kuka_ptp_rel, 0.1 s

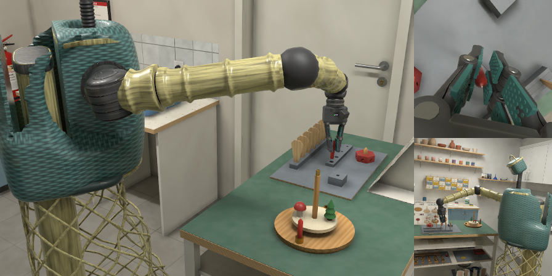R joints 102 29 61 80 100 83 -19, 852 -194 963, -10 -23 -97, -91 41 0, 13. Torso joints 718. Base. Camera -106 -1533 1667, 31 87 -39, 94 -34 -2

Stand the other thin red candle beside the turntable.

PTP_REL {A1 1.21, A2 2.66, A3 -0.61, A4 3.22, A5 -0.59, A6 -0.12, A7 0.87}
GRIP(7.0)
